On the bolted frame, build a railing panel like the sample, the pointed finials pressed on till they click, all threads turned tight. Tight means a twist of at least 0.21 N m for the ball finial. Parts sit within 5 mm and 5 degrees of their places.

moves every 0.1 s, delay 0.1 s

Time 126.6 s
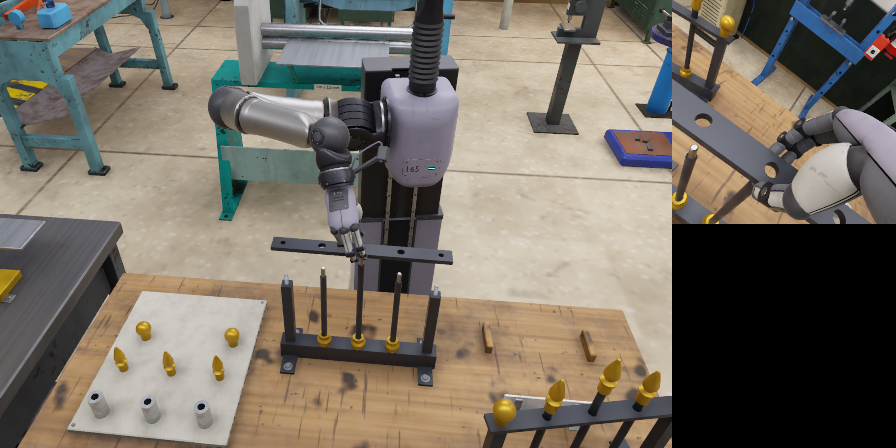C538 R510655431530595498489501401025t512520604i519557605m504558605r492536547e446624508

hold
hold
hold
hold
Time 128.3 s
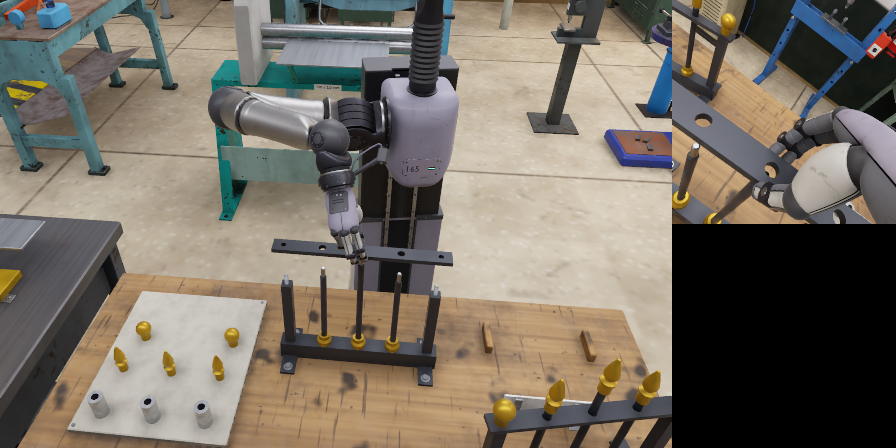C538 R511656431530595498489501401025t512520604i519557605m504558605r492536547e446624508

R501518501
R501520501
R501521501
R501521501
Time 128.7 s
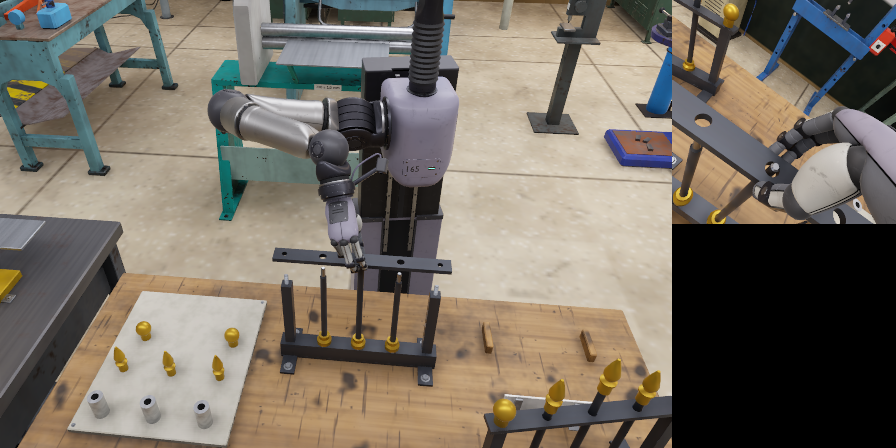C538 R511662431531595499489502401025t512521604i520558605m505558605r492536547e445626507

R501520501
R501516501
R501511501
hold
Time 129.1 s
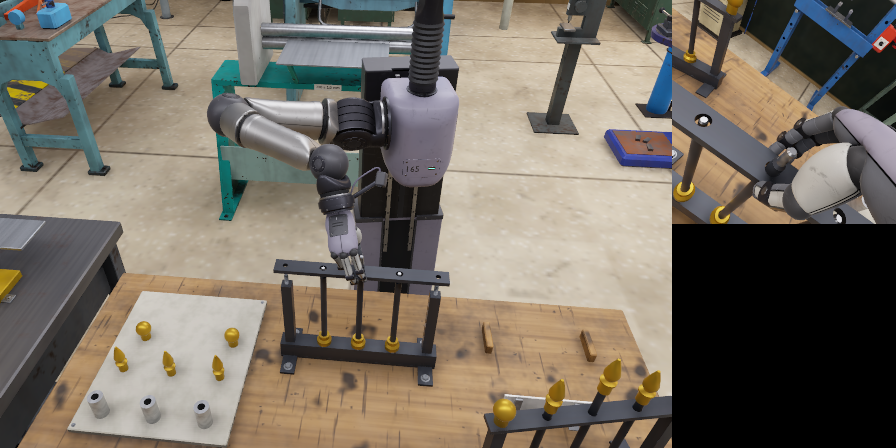C538 R511668431531595499489502401025t512521604i520558605m505558605r492536547e445628507

hold
hold
hold
R501498501499500500500
hold
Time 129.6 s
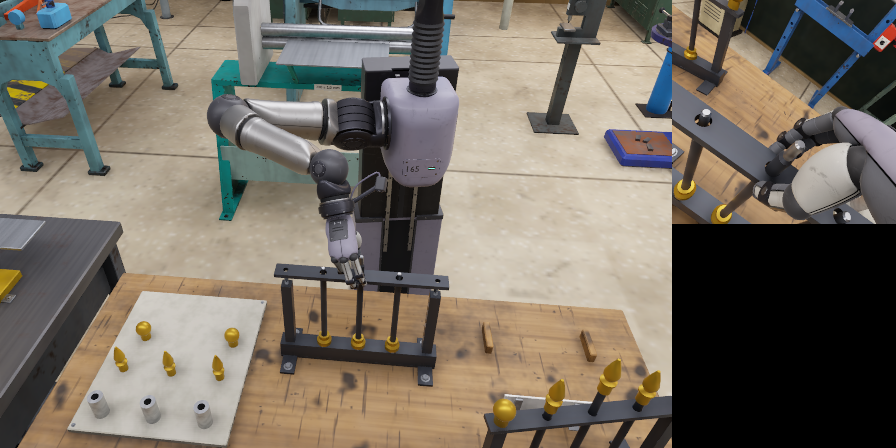C538 R511670431531595499490502401025t512521604i520558605m505558605r492536547e445629507

R501499501
R501500501498501500500
R501502501
R501505502
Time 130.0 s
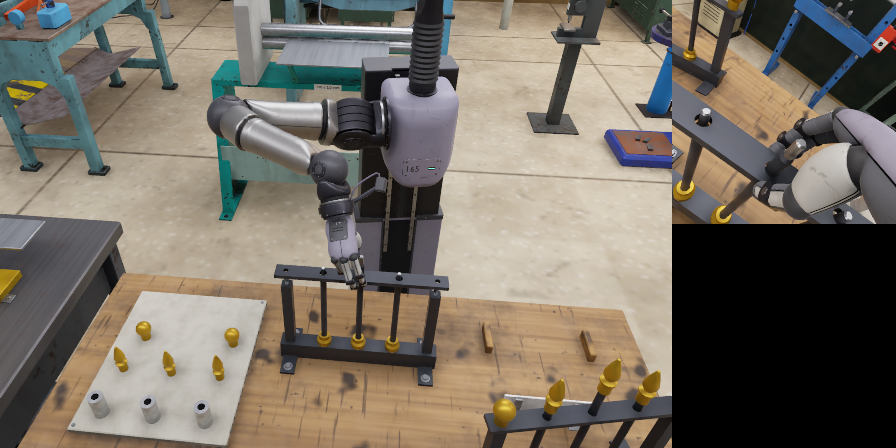C538 R511671431531595498489501401025t512521604i520558605m505558605r492536547e444629507

R501508502499500499500
R501510502
R501511501
R501511501
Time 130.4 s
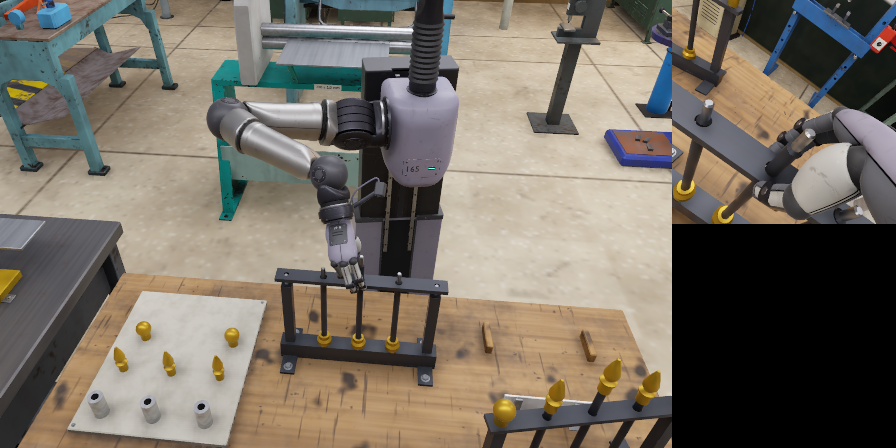C538 R511674431532595496489500401025t512521604i520558605m505558605r492536547e444631508

R501508501
R501505501
R501502501
hold
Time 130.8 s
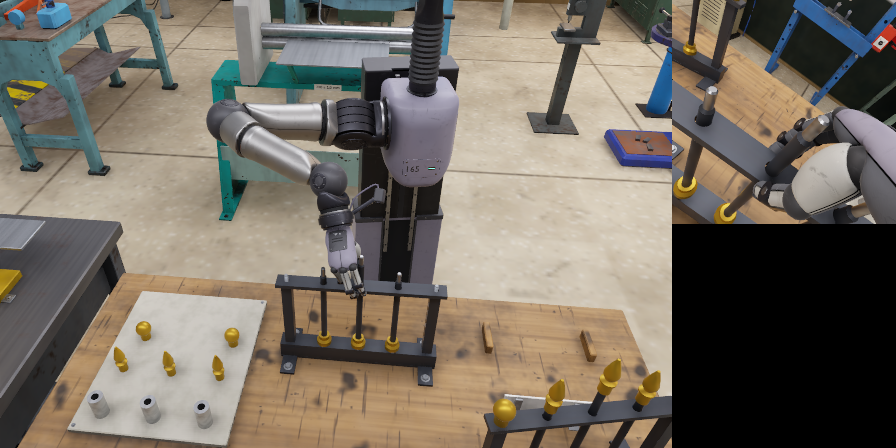C538 R511677431532595496489500401025t512521604i520558605m505558605r492536547e444632508

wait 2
R501500501t501513497i499493499m500494498
Rt499500500i500499500m500499500
Rt500498500i500502500m500501500
Rt500497500i500503500m500503500
Rt500497500i500504500m500504500
Rt500492500i500507500m500508500r500499502
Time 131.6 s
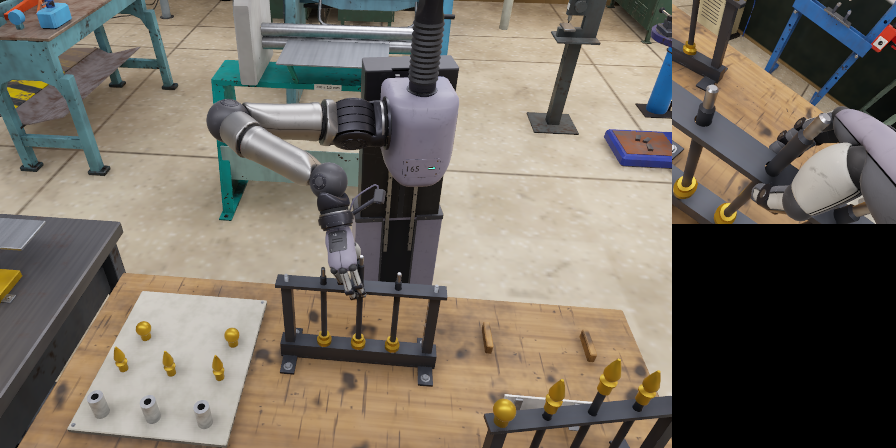C538 R511677431532595496489500401029t512519604i520560606m505560606r492536547e444632508

Rt501491500i500507500m500508500r500498505
Rt501493500m500505500r500498506
Rr500499505
Rt500499500r500500504
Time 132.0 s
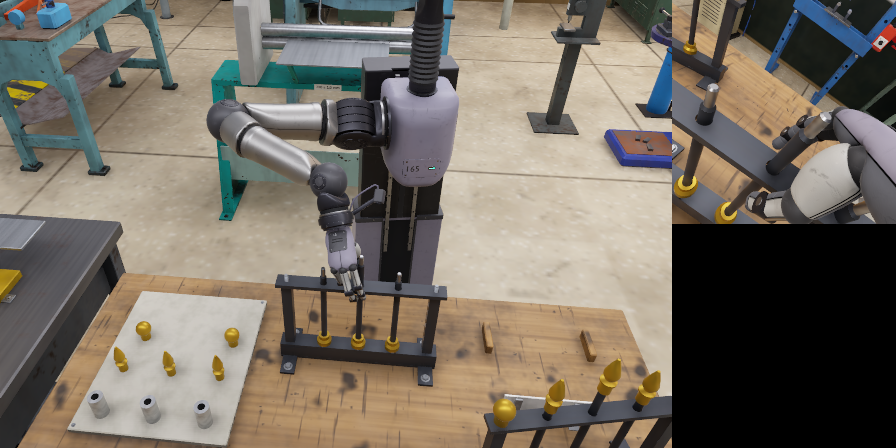C538 R511678431532595496489500401043t512512605i520567606m505568606r492534550e444632508

Rm501500500r500500503
hold
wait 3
R501500499
hold
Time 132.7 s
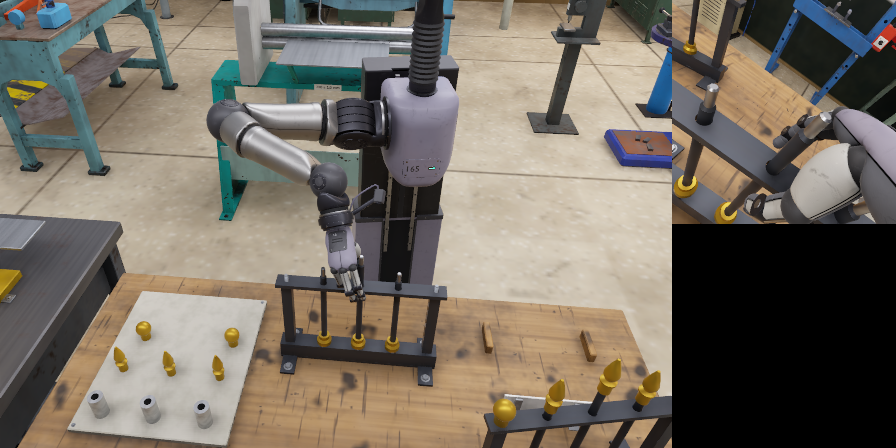C538 R511678431532595496489500401046t513510604i520568606m506568606r492534555e444632508

hold
hold
hold
R499492501t500501500i500499500m500499500
R496484501
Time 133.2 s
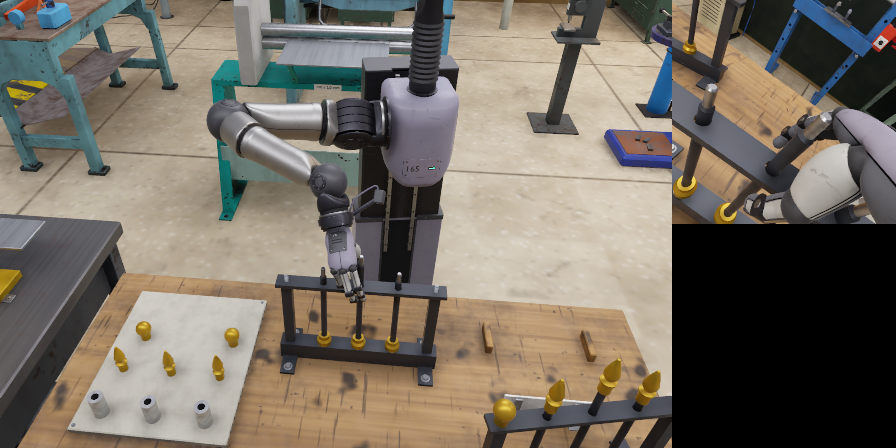C538 R511678431532595496489500401046t513510604i520568606m506568606r492534555e444632508

R493475501
R491470502500500501500t500501500
R488470503499500502500
R483474505497501503500
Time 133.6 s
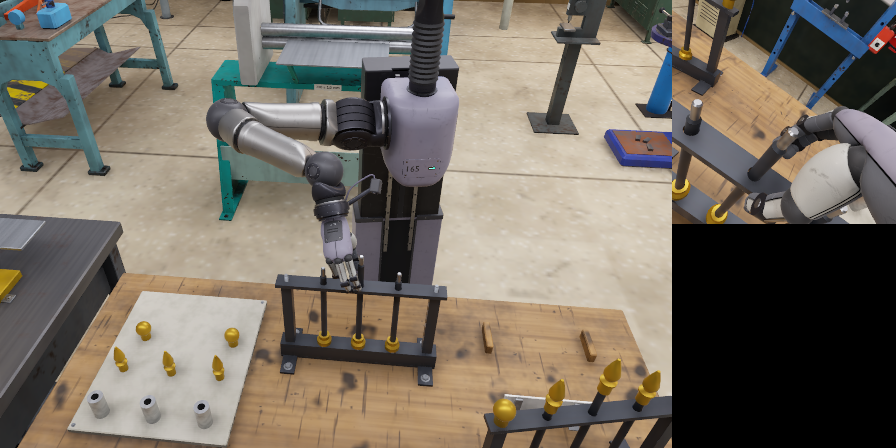C538 R509672431532595496489500401045t513510604i520567606m506568606r492534555e443632509

R471478508493502505500
R458483512490503507500
R444490515488505509500e492564539
R435499516488506510500e498570544
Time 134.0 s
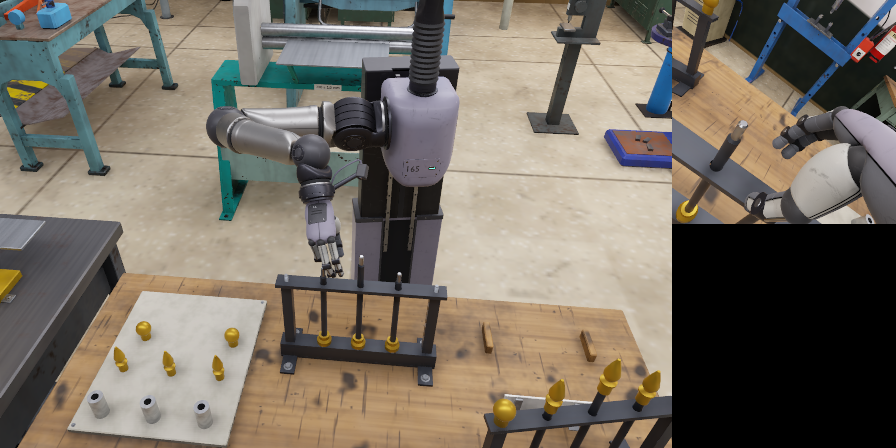C538 R501664433528596490487494401044t513511605i520567606m506568606r492534555e441639515

R431511516489508511500
R431522514491509510500
R435534512495510509500
R440542508498511508500
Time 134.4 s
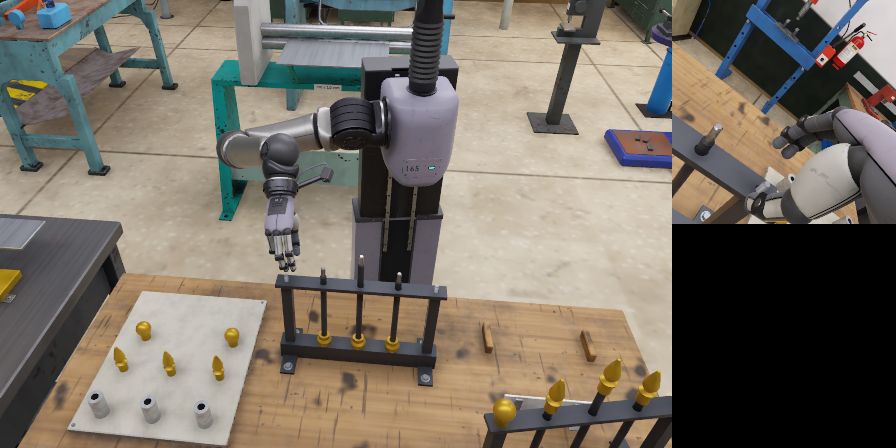C538 R477667438515596475481478404044t513511605i520567606m506568606r492534555e441661529

R445550505502512507500
R450556501506512505500
R455561498510513504500e505507510
R460564495513513503500e500500499
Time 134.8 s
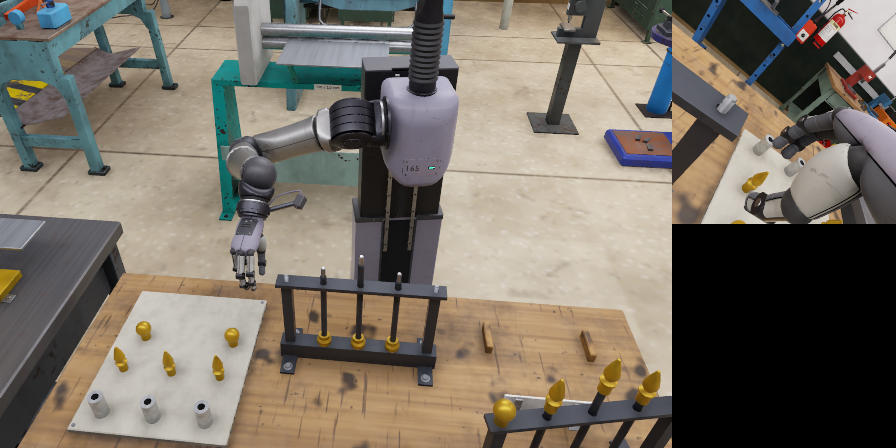C538 R459683439506597476471479407044t513511605i520567606m506568606r492534555e446671539

R466564493515513503500e495492488
R471562491516512502500e491484480
R479554492515510502500e491483477
R486544494512508502500
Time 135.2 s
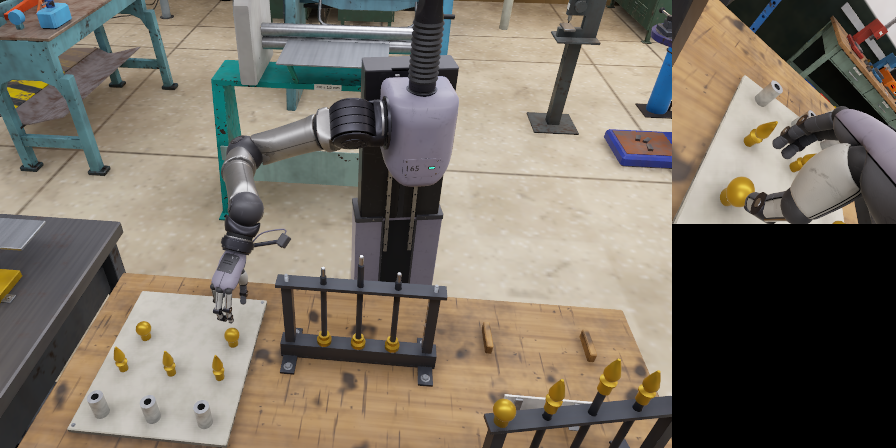C538 R448703438502600492459493409044t513511605i520567606m506568606r492534555e445670538

R493534497
R497528499
R500524500
R501520500
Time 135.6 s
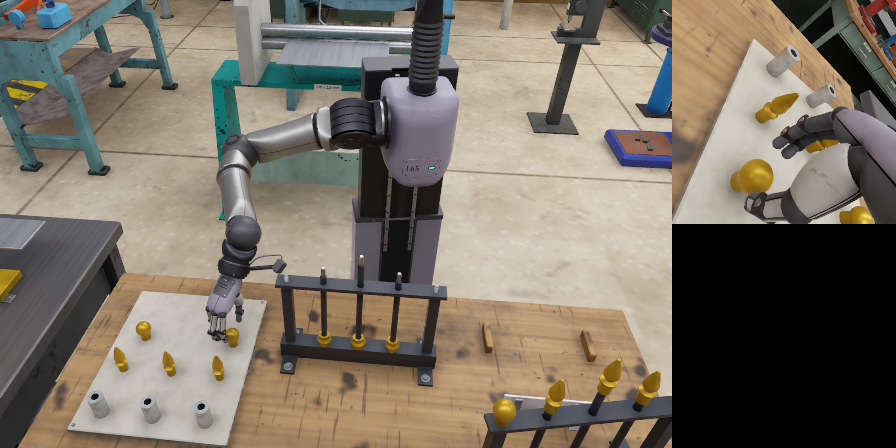C538 R445714437500600500454500411044t513511605i520567606m506568606r492534555e443666532

R501514500
hold
hold
hold
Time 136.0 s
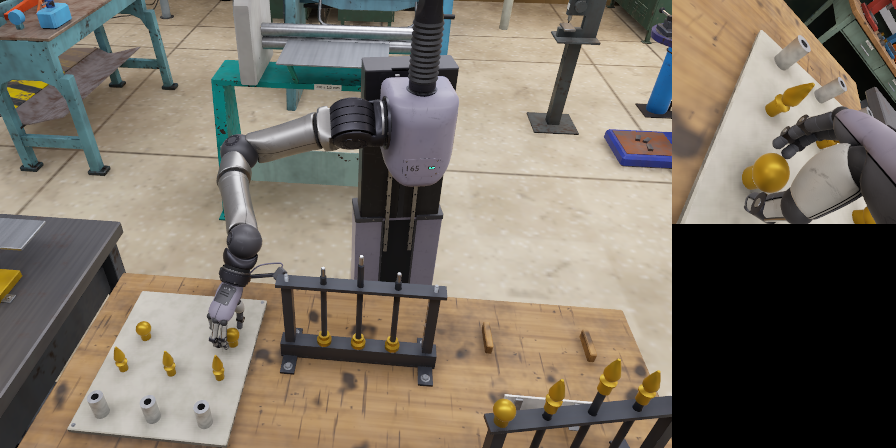C538 R445719437500600500454500411044t513511605i520567606m506568606r492534555e443665532

hold
Rt500504500i500495500m500495500
Rt500505500m500494500
Rt500505500i500495500
Rt500504500i500493500m500494500
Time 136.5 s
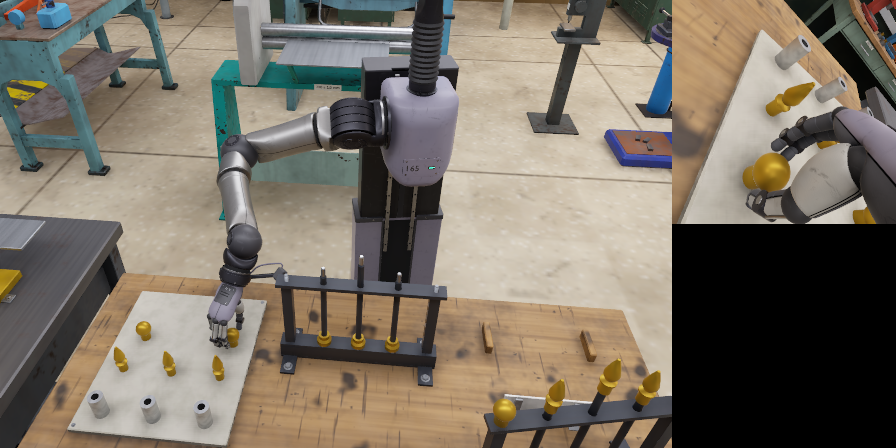C538 R445719437500600500454500411037t513514605i520563606m506563606r492534555e443665532

Rt500504500i500493500m500494500
Rt500504500i500493500m500494500
Rt500504500i500493500m500494500
Rt500501500i500497499m500499499
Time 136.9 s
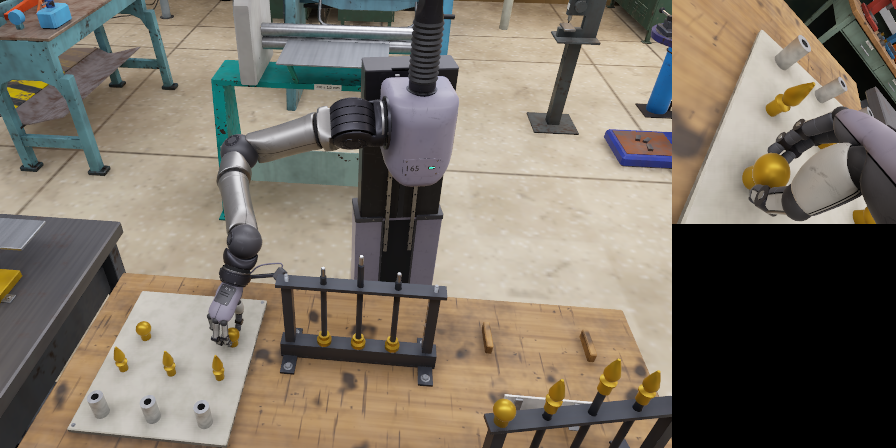C538 R445719437500600500454500411027t513517605i520557606m506557606r492534555e443665532

Rt500507498i500495498m500497498
Rt501515496i499493497m499494497r500500498
Rt502519495i499492497m499492497
Ri499492498r500500497
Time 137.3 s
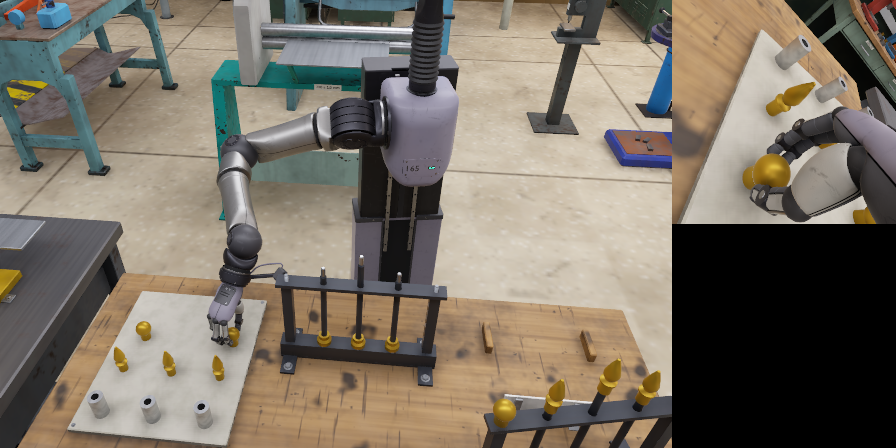C538 R445719437500600500454500411024t513519604i520555605m505556605r492534554e443665532

Ri499491498
Rr500500498
Ri498490497r500500498
hold
Rt501517496r500500498
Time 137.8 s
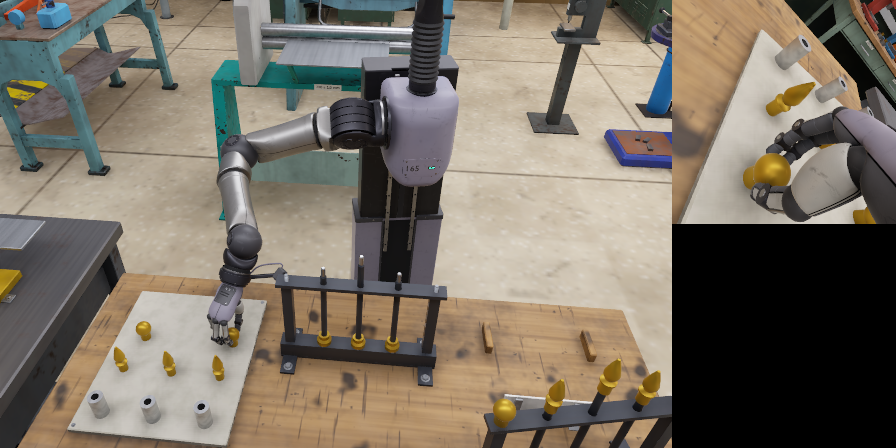C538 R445719437500600500454500411024t513519604i521555606m505556605r492534551e443665532

R501498500
R501492500r500500498
R501484500499499500500
R504473498496495501500
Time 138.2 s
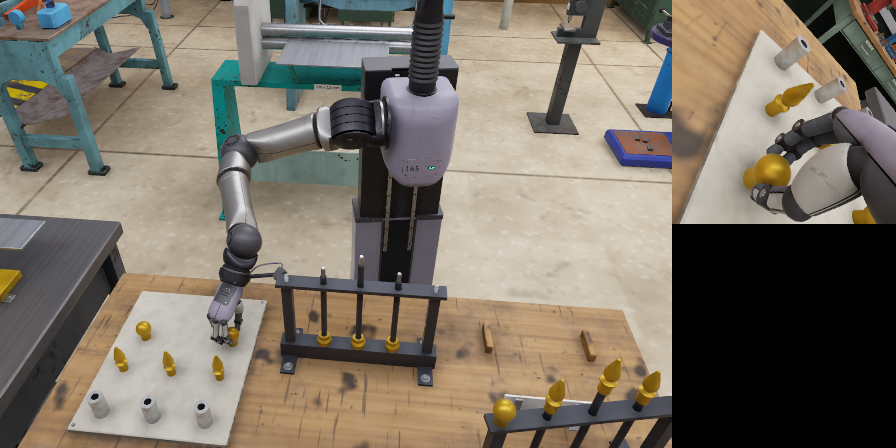C538 R445718437500600500454500411024t513519604i520555605m505555605r492534549e443665532

R507464495492491502500r500501499e503507510
R512456490489486503500e503507509
R516450484486484504500
R522448479485482505500
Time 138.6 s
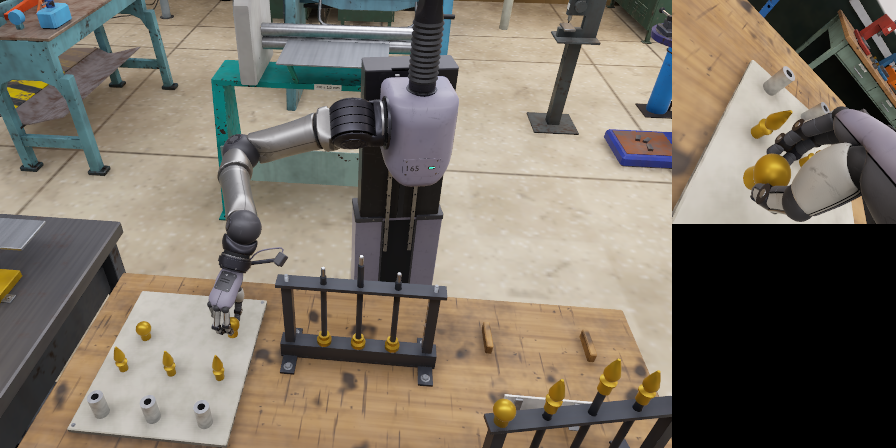C538 R447709435499600493461494408024t512519604i520555605m505555605r492535548e443667534

R526447475485481505500r500501499
R532447472485481506500
R537448471486481507500
R542449471487482507500
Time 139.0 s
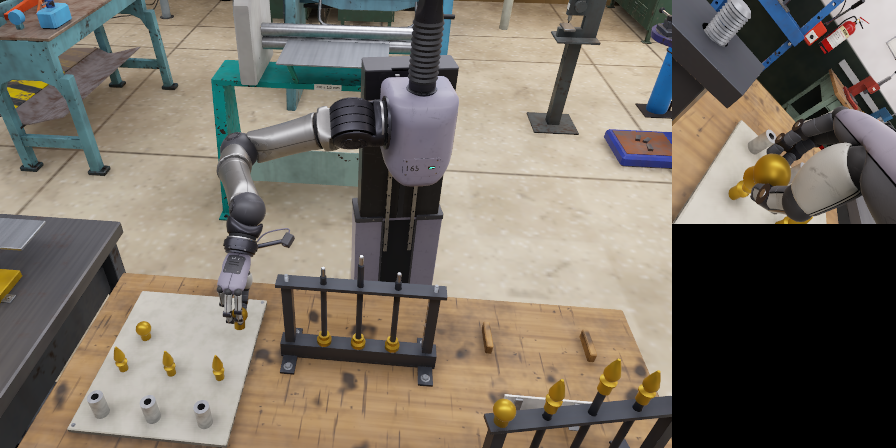C538 R455691426496597475483475405024t512519604i520555605m505555605r492536547e443665533

R547451472489483507500
R552454474491484507500
R557458477493485507500
R561462482496486506500
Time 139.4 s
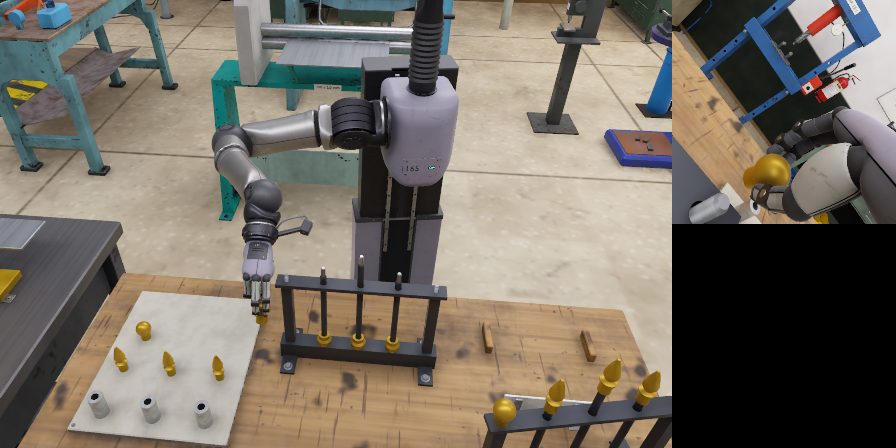C538 R467678418495593464500464407024t512519604i520555605m505555605r492536547e440655524

R564466486498487506500
R567470491501488505500
R570474496503488504500
R571479502506489503500
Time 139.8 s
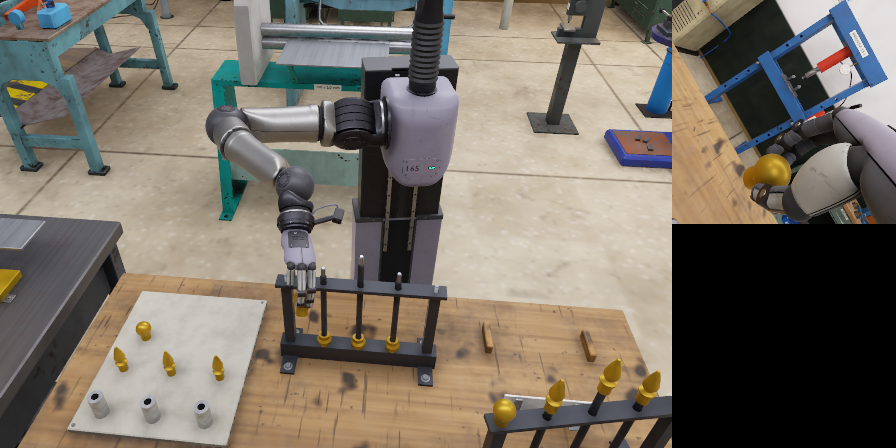C538 R488666412494592461518462409024t512519604i520555605m505555605r492536547e442638513

R572483506509490502500
R572487511511491501500
R573490514513492501500
R572494518515493500500
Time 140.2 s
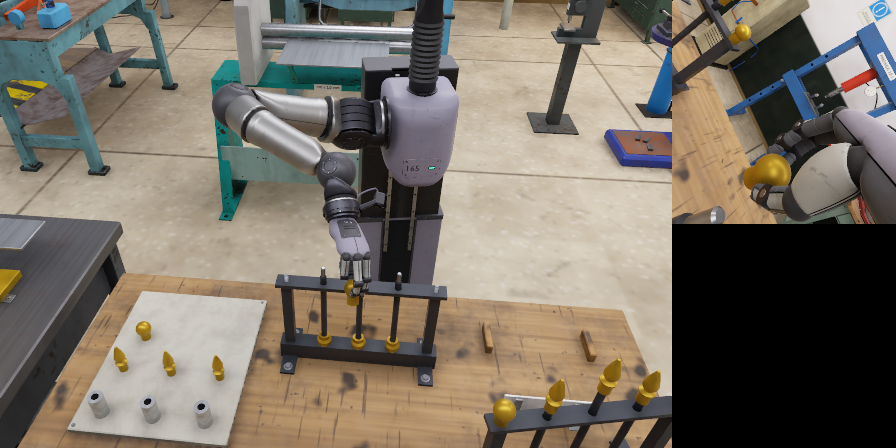C538 R510661414495595469528471408024t512519604i520555605m505555605r492536547e449620501

R571497520516494499500
R569501523517495498500
R565504525517496498500
R555505523516497498500
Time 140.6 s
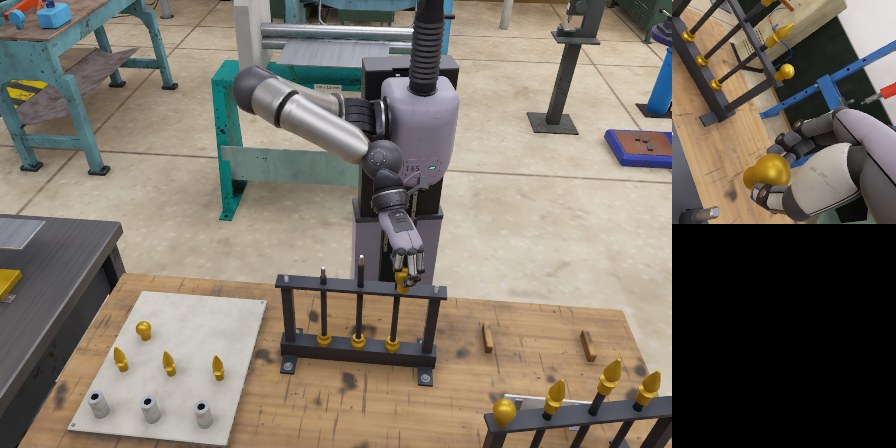C538 R532660420498599486534487407024t512519604i520555605m505555605r492536547e462608492

R544506520513498498500
R528508514
R516510508505499499500
R507509504
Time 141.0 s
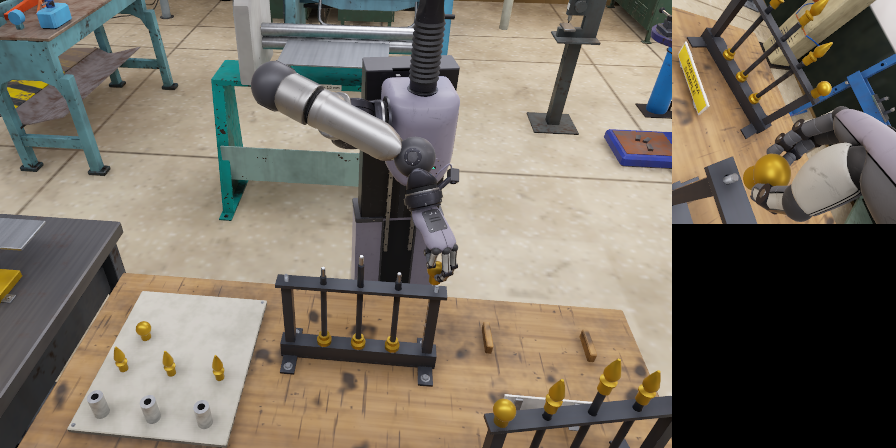C538 R545663426500600499536499407024t512519604i520555605m505555605r492536547e472603486

hold
R501501501
hold
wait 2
R501499501
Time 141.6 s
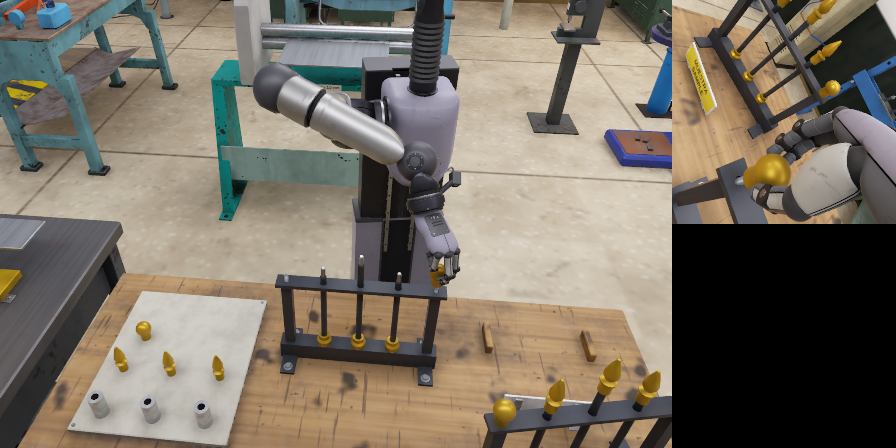C538 R546665427500600500536500407024t512519604i520555605m505555605r492536547e473603485

R501500501
R501501501
R501502501
R501503502
R502505502
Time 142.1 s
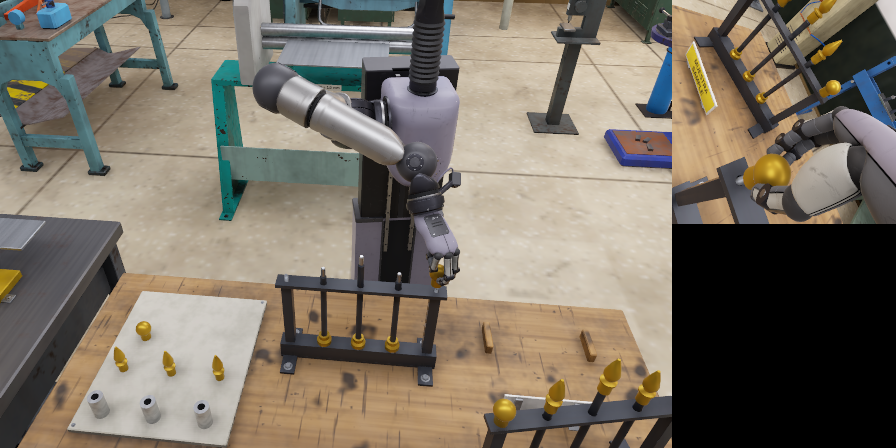C538 R546665427500600500536500407024t512519604i520555605m505555605r492536547e473603484

R502507502t502518495m501493498
R502508501
R501507501
R501505501
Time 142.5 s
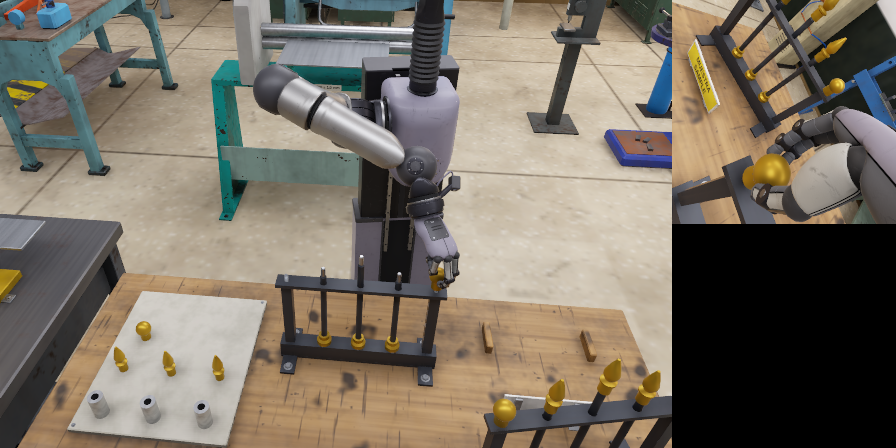C538 R546668427500600500536500407024t512519604i520555605m506556605r492536547e474604484

hold
hold
R501500501
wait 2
R501500501500513500500
R501500501500528500500
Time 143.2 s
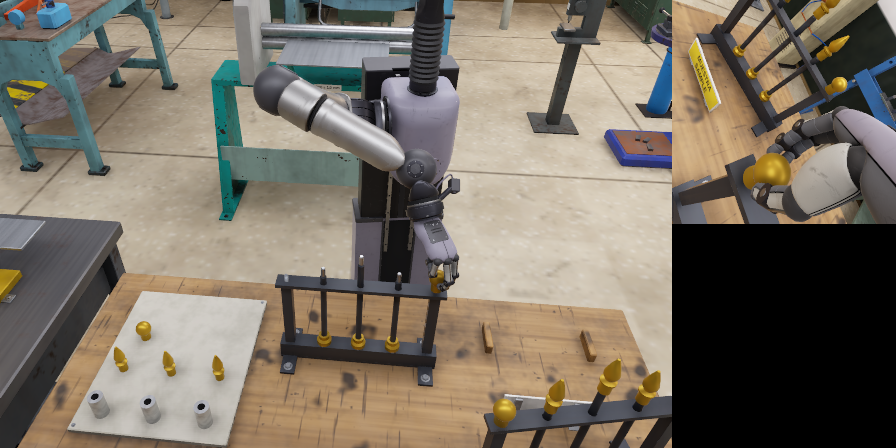C538 R546669427500600500536500407024t513519604i520555605m506556605r492536547e474604483

R501500500500546501500
R501500500500559501500
R500500500499568501500
R500500500499572500500
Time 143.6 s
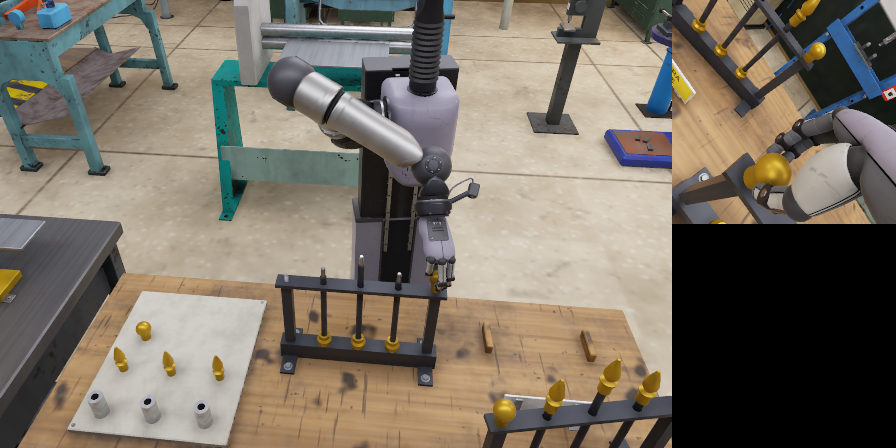C538 R546669427500600501507501400024t512520604i520555605m506556605r492536547e483599482

R500500500498573500500t504517496i498489497
R500500500499573500500
R500500501499573501500
R501500501500574501500
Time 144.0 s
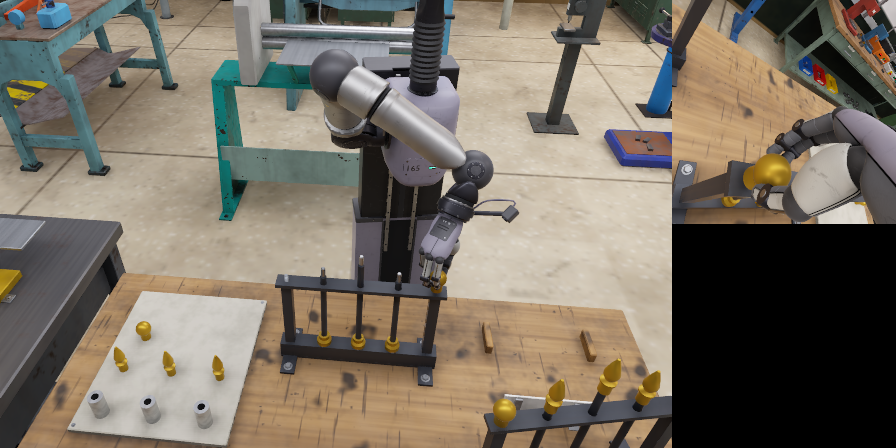C538 R546669427501600500429501430024t512519604i520555605m506556605r492536547e502595479

R501500501500574501500
R501500501500573500500
R501500501500573500500
R502500501500573500500
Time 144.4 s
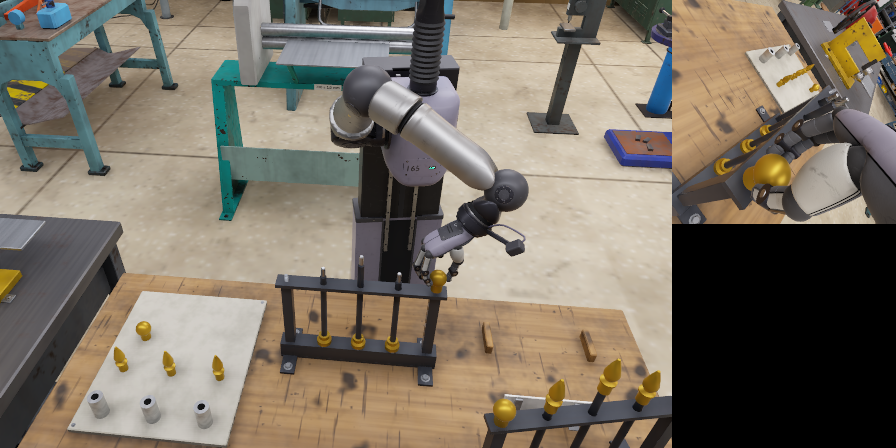C538 R545669427500600500400500501024t512519604i520554606m506556605r492536547e515601473

R502500501500573500500
R502500500500573500500
R501500500500573500500
R501501500500573500500e473520487
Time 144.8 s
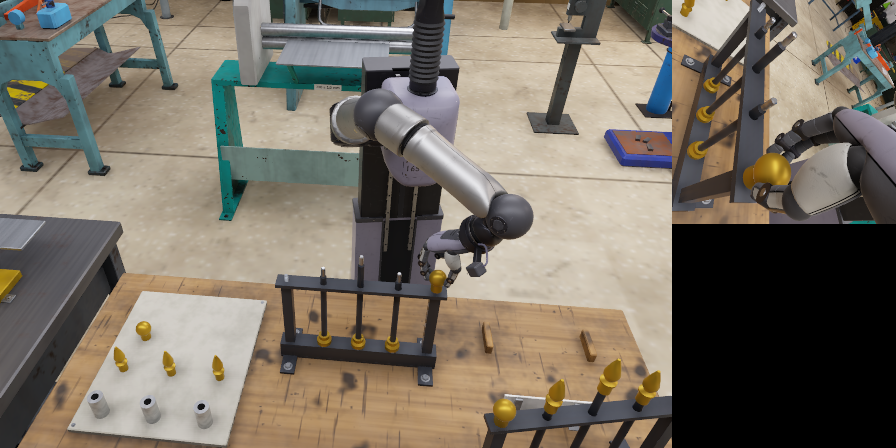C538 R546669427500600500430500571024t513520604i520555606m506556605r492536547e519610468

R501501500500574500500e456520488
R501501500500574500500e440521491
R501500500500575499500e430522495
R501500499500575499500e425521503
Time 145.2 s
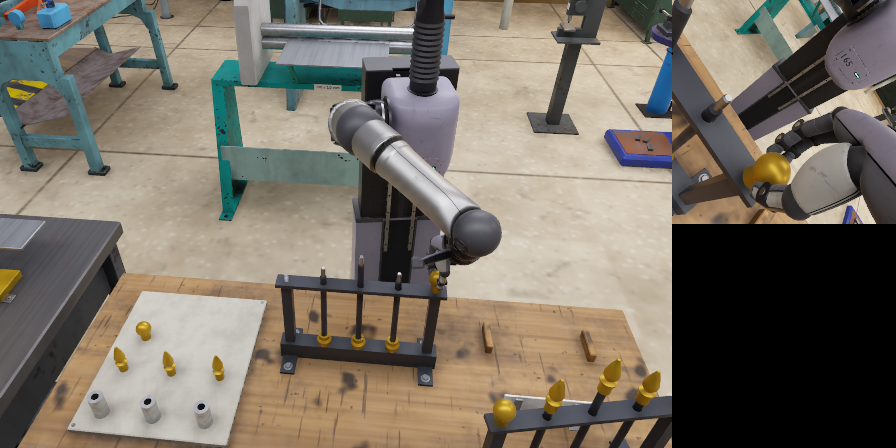C538 R546669428499600499500501600024t514520604i520555606m506556605r492536547e509616464

R501500499500575499500
R501500499500575499500
R501500499500575499500
R500500499500575498500
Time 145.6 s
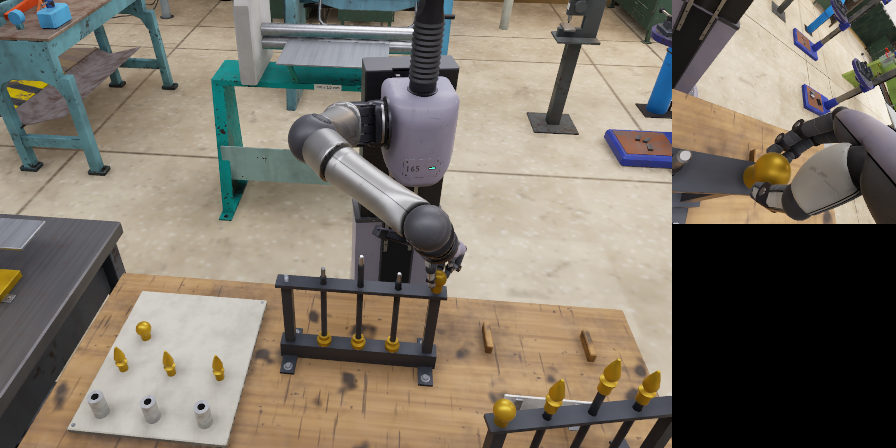C538 R546669428499600499564501577024t513520604i520555606m506556605r492536547e488619467

R500500500499574498500
R500500500499572498500
R501500500499565498500
R500500500499554498500
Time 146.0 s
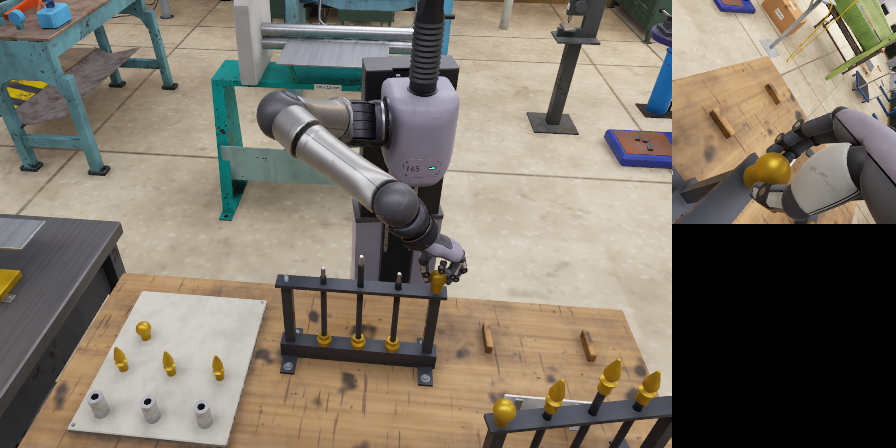C538 R546669427498600501600502498024t513520604i520555606m506556605r492536547e474612477

R500500500498537498500
hold
hold
hold
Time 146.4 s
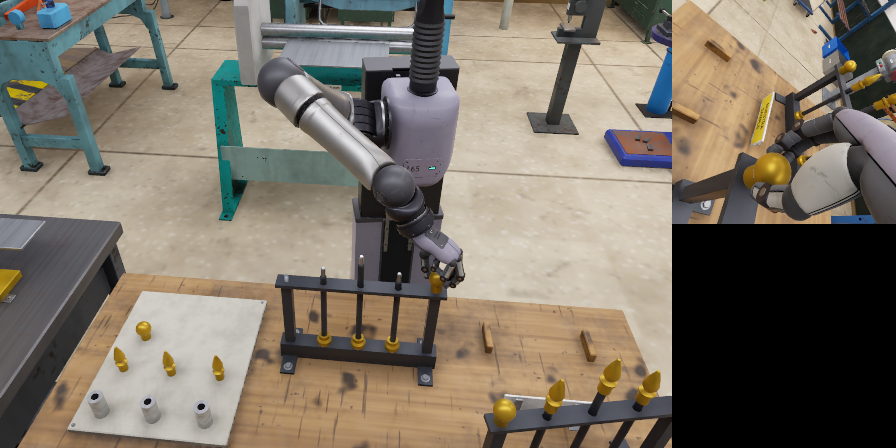C538 R546669427500600500588501452024t513519604i520555606m506556605r492536547e476600486

hold
hold
Rt502513497i498492497m499494498
Rt501504499i499497499m500498499
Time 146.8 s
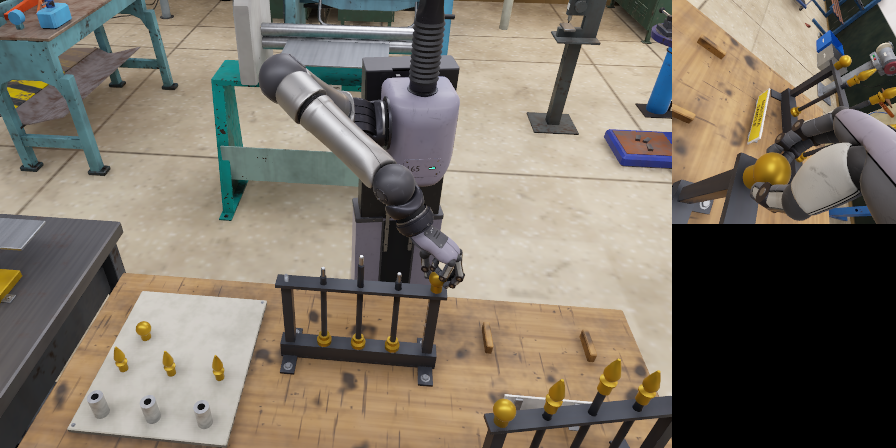C538 R546669427500600500587500450024t513520604i520555606m506556605r492536547e476600486

Rt500499500i500501500m500501500
Rt500498500i500502500m501502500
Rt500497500i500503500m500503500
Rt500496500i500504500m500504500
Rt500495500i500508500m500507500r500499504
